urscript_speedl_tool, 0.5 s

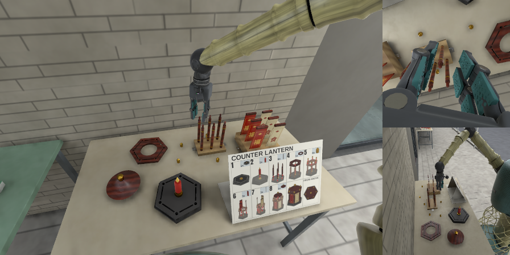R 37 437 605, -1 100 0, -92 -1 39, 36. Base. Head -3 40. Camera 758, 0 65 76, 100 0 0

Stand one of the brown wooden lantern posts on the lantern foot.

speedl(in_tool([-0.117, -0.004, 0.110, 0.00, -0.01, -0.62]), a=5)
rq_move(173)
set_base([0.000, 0.000, 0.000])
set_head([0.00, 0.00])
